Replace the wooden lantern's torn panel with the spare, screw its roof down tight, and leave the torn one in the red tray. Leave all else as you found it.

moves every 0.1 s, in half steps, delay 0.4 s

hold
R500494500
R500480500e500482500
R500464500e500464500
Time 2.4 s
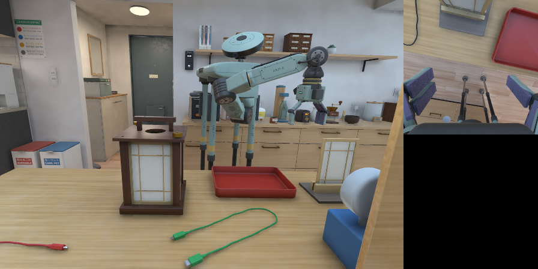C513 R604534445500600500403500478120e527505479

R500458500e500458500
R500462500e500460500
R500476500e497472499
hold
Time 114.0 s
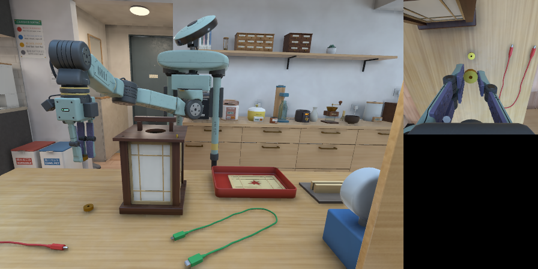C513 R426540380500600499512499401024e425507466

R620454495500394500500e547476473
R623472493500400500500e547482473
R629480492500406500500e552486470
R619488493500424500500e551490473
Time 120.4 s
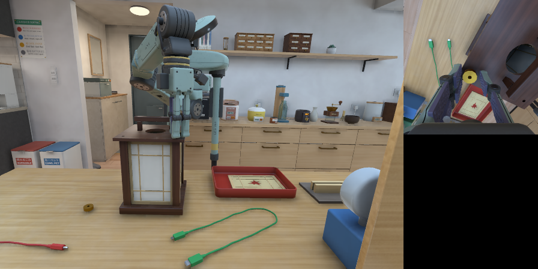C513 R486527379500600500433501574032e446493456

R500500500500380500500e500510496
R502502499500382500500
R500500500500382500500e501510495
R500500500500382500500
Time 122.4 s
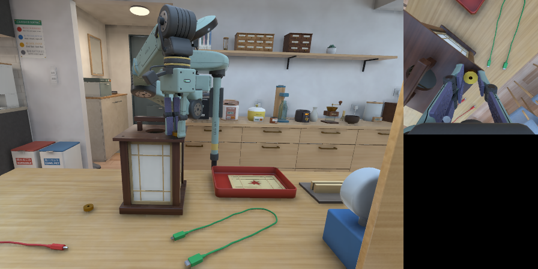C513 R486527379500600500544500410024e447498453

R498498501500622500500
R498498501500620500500e500484507
R499498503500618500500
R499498503501618502500e503482510
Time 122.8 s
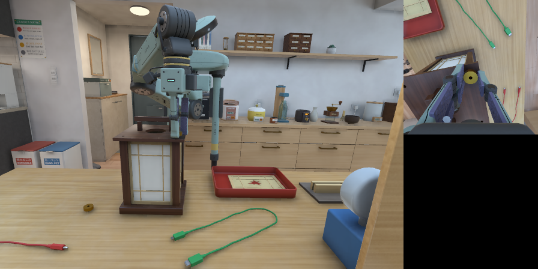C513 R486527379500600500457500410024e446496454

R499498503502620499500
R499500503502618499500e502482508
R499500503500620500500
R498498501500620500500e505480509
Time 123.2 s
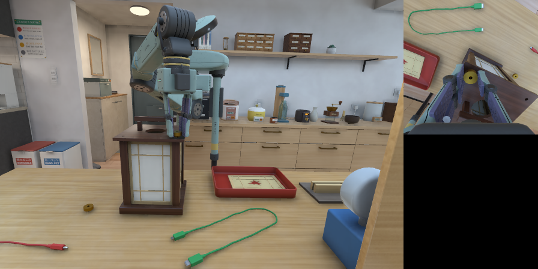C513 R486527379500600500402500478024e447493456

R498498501500620500500
R498498501500618500500e500500500
R498498501500618500500
R499498503502620499500e501504497
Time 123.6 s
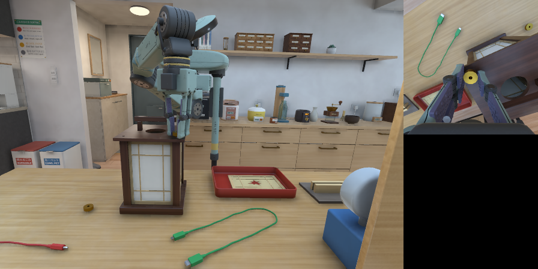C513 R486527379500600500421500562024e447489457

R501498502500620500500
R500498500500618500500
R500498500500604500500
R500498500500582500500e506484506
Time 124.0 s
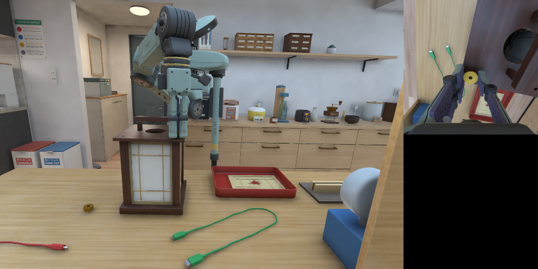C513 R486527379500600500498500600024e447489458

R498498501500548500500
R498498501500516500500
hold
hold
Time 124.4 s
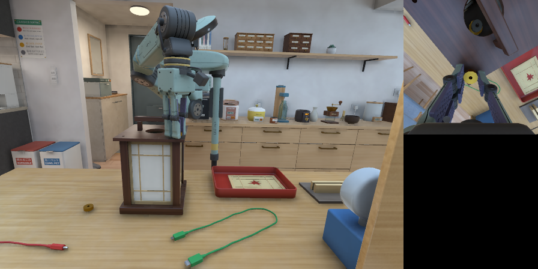C513 R486527379500600500568500574024e448487458

R498498501500472500510
R498498501500442500509
R500500500500414500500e496512493
R500502500501392502500
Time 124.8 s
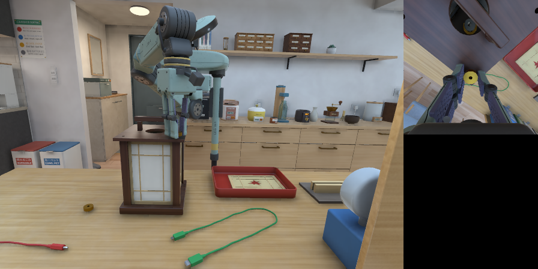C513 R486527379500600500573500568024e448487459

R500500500501384502500e498516492
R500500500500382500500
R500500500500382500500e497516495
R500502500500378500500
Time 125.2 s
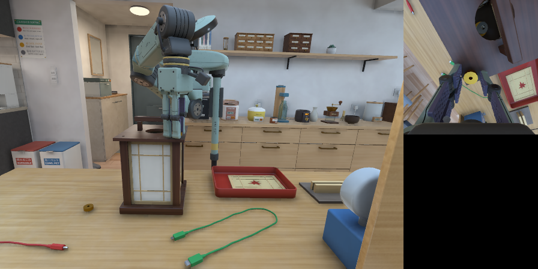C513 R486527379500600500521500598033e447489457

R502500499500382500500e500514493
R500500500500380500500
R500500500500382500500e500512493
R500502500500382500500
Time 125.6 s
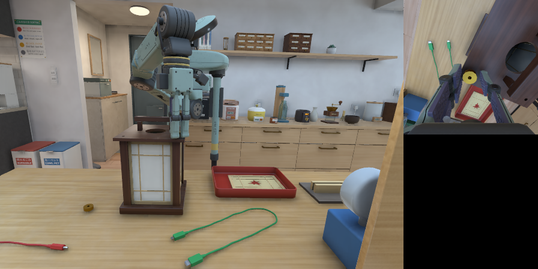C513 R486527379500600500437500578033e446493456

R502500499500382500500e501508495
R502500499500380500500
R500500500498380501500
R500500500498380501500e500510496
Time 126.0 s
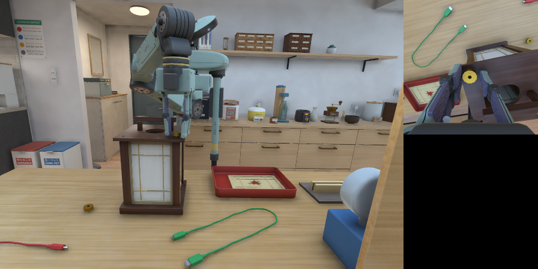C513 R486527379500600500400500500033e446496454

R499500498500380500500
R500500500501382502500e504506495
R500502500500380500500
R500500500500380500500e501506497
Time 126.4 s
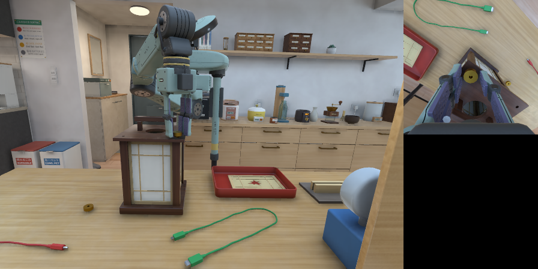C513 R486527379501600500430500429033e446499453

R500500500500380500500e502496499
R500500500498380501500e499488505
R500500500500382500500
R500498500500386500500e501504497
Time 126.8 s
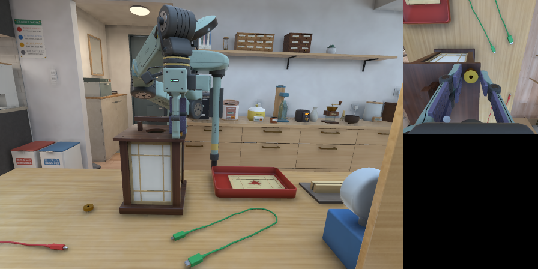C513 R486527379500600500522500402033e446501452

R500500500500402500500
R501500502500432500486
R500500500500488500500e499498503
R500500500500542500500
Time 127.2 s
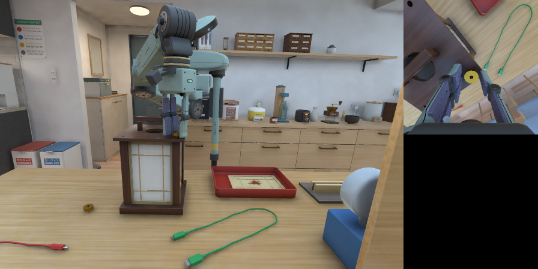C513 R486527379500600500590500456033e447500452

R500500500500584500500
R498500501500608500500e499490505
R498500501500618500500
R498500501500620500493e499488505
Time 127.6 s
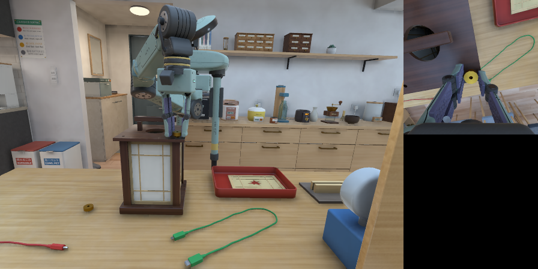C513 R486527379500600500595500468024e446500452

R498500501500620500504
R498500501500620500500e500488504
R498500501500618500500
R498500501500620500500e500486507
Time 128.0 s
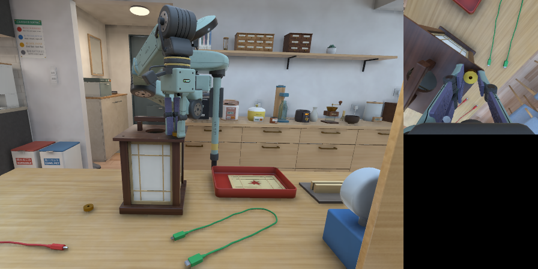C513 R486527379500600500550500413024e446499453

R498500501500618500500
R497500502500618500500e500484507
R497500502502618499500
R499500503502618499500e502484508
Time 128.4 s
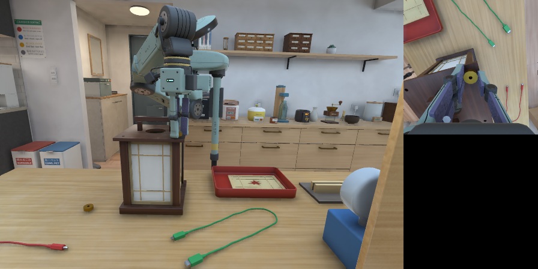C513 R486527379500600500452500412024e446496454

R499500503500616500500
R499500503500620500500e502482508
R498500501502618499500
R499500503502622499500e506480506
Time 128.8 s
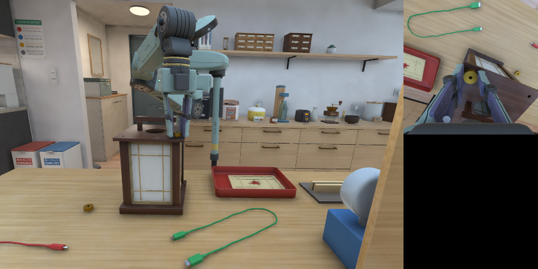C513 R486527379500600500402500481024e446493456

R499500503500620500500
R499500503500618500500e500498500
R499500503502618499500
R499500503502616499500e500504496
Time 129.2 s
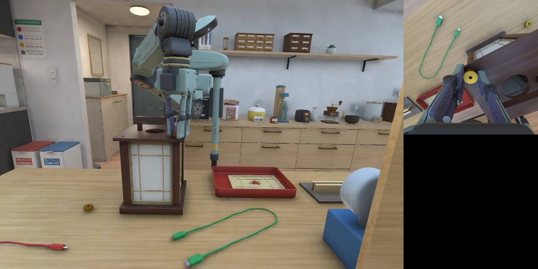C513 R486527379500600500425501566024e447489457

R499500503501618502500
R499500503501618502500
R498500501500600500500
R498500501502568499510
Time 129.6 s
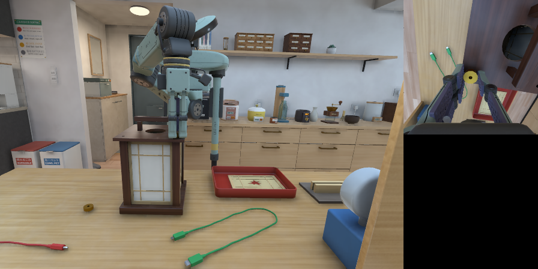C513 R486527379500600499503501600024e447489458

R498500501502512499509
R501500502500458500500e499502498
R501500502498416501500
R500498500500390500500e497512495
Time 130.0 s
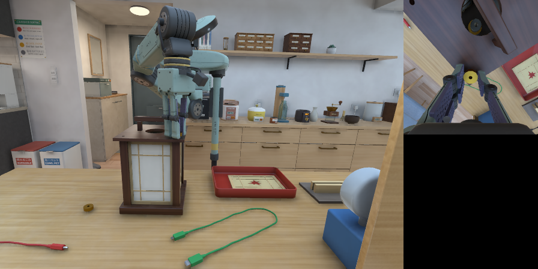C513 R486527379500600500568500574025e448488458

R499500498500382500500
R500502500500384500500
R500502500501382502500e499516494
R500500500500380500500
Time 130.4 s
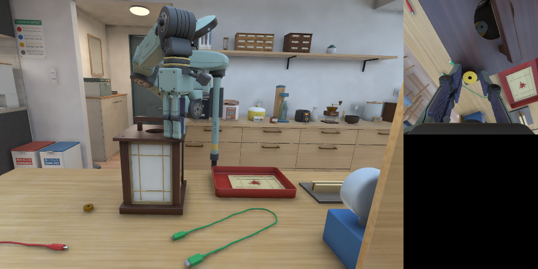C513 R486527379500600500520500598033e447490457

R500498500500380500500e500512493
R500500500500380500500
R502502499500380500500e500512496
R500502500500382500500
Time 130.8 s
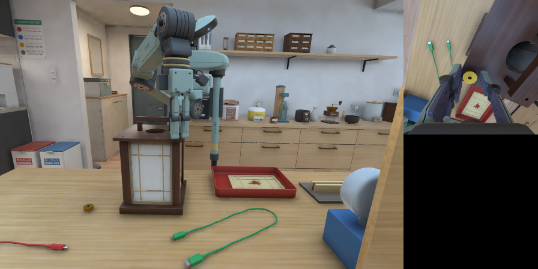C513 R486527379500600500437500578033e446494455

R500500500498380501500e498510497
R499500498498382501500
R500500500500382500500e501510495
R502500499500382500500
